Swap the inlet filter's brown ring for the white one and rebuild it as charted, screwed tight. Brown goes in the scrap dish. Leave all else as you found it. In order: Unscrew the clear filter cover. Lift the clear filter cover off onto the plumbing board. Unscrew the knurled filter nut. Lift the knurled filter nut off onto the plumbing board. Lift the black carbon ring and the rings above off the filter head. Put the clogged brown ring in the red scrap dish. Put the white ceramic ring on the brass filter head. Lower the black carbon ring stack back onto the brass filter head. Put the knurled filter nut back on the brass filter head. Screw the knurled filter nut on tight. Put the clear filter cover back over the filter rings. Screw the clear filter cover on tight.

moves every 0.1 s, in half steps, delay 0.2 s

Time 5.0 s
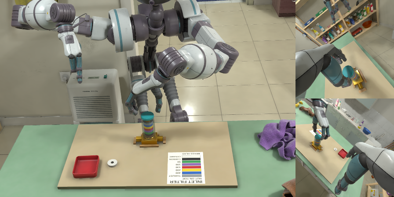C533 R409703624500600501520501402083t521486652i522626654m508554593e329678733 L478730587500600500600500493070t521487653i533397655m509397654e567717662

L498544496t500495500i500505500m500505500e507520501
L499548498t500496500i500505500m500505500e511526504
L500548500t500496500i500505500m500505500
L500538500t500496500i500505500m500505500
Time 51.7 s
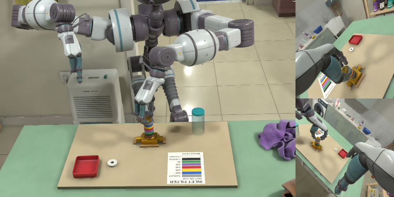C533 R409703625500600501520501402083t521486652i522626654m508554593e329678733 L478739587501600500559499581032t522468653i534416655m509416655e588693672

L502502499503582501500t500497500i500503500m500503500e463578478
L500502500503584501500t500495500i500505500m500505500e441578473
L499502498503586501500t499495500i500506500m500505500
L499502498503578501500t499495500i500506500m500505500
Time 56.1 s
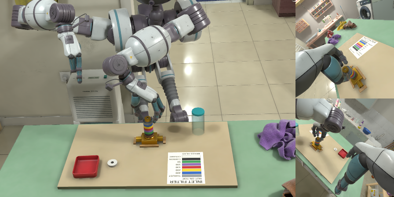C533 R409703624500600501520501402083t521486652i522626654m508554593e329678733 L478739587501600501406500533039t521472653i534413654m509412654e535671669

L500500500499616503500
L501498502501616502500t500499500
L503500501502610504500t500497500i500503500m500503500e616538516
L502502499502602504500t500496499i500501500m500501500e595528519
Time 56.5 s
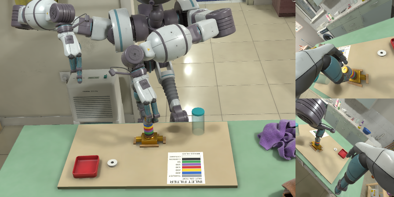C533 R409703624500600501520501402083t521486652i522626654m508554593e329678733 L478739587501600500461500592037t521471653i534414654m509413654e564678669

L502502499500596504500t500499500e576532515
L502500499500588504500
L502500499502582504500t500496499i500502499m500502499
L501500497502580504500t500499500i500502500m500502500e527560496
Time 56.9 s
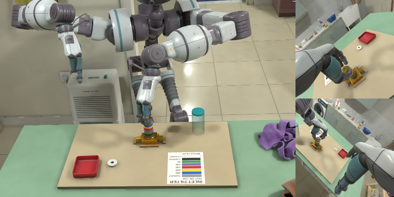C533 R409703624500600501520501402083t521486652i522626654m508554593e329678733 L478739587502600500531500595033t521468653i534415654m509414654e583684672

L501502497502580504500t500496499
L501500497501580502500t500493499i499503500m500503500e489578481
L499502498503582501500t500499500i500501500m500502500e465604472
L501502497503586501500t500504501i500504500m500504500
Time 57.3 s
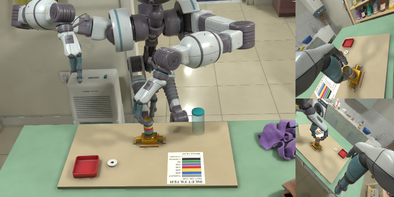C533 R409703624500600501520501402083t521486652i522626654m508554593e329678733 L478738587501600499578500563028t522465652i534417654m509416654e589695671

L501506497503588501500m500504501
L499502498503578501500i500504500m500504500
L498502501504564500500i500504500m500505500
L499500503502540499500i500504500m500505500
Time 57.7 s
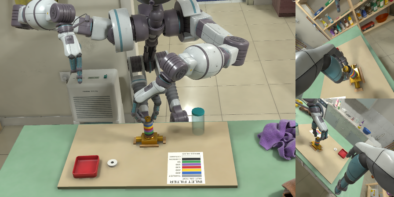C533 R409703624500600501520501402083t521486652i522626654m508554593e329678733 L478739586500600499600500508026t522467653i533421654m509421655e580711666

Li500504500m500505500
L502500499502504499500i500504500m500505500
Lt500496499i500500499m500501499
Lt500492498i500502499m500502498
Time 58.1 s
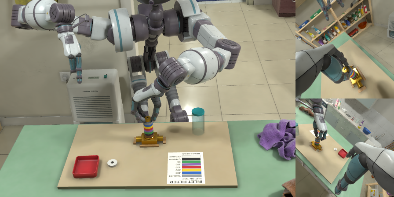C533 R409703624500600501520501402083t521486652i522626654m508554593e329678733 L478739587499600499599500484022t521468653i534425655m509426655e570713663

L500502500500498500500t501488497i499503498m499504497
L500500500499480498500t501488498i499505499m499506498
L500498500499458498500t501489498i499505499e551490514
L501498502500436500500i499506499e574472521
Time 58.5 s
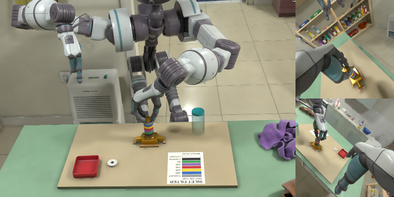C533 R409703624500600501520501402083t521486652i522626654m508554593e329678733 L478739587500600500599501485017t522464652i534425654m509427654e569713663

L503500501500422500500t501488497i499507498m500506498
L500500500498416501500e571458528
L500500500498418501500
L501500502498420501500e537442522
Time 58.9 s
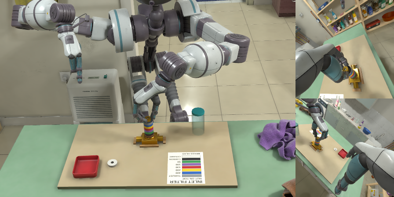C533 R409703624500600501520501402083t521486652i522626654m508554593e329678733 L478739587501600501595499532017t522464653i534426654m509427654e581709667

L500500500498420501500
L498500501498420501500e504462509
L500500500498420501500e486480498
L498500501497416499500
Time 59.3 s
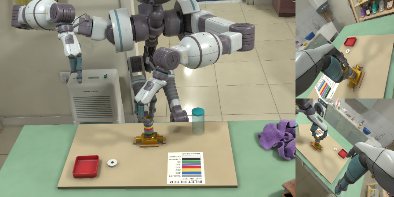C533 R409703624500600501520501402083t521486652i522626654m508554593e329678733 L478739587500600501562499578016t522464653i534426654m509428654e589697671

L498500501499408498500e447456490
L498500501499400498500
L498500501499394498500e406454483
L497498499498388496500
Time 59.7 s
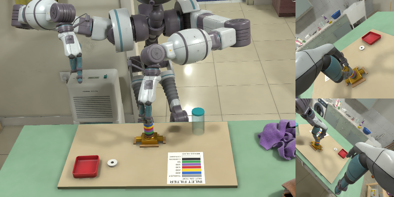C533 R409703624500600501520501402083t521486652i522626654m508554593e329678733 L478739587499600501505499600016t522464653i534426654m509428654e584691670

L497498499500384496500e373478480
L496496500500384496500
L496496500500388496500e369510484
L496498502500392496500e371500494
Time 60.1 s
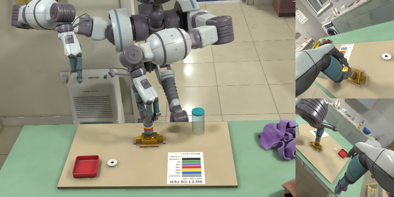C533 R409703625499600501520501402083t521486652i522626654m508554593e329678733 L478739587498600500432498573016t522464653i534426654m509428654e564685666

L499498503502400495500e373468511
L497496504503410496500e371442526
L498496501501418497500e370448530
L499494498499430498500e383468529
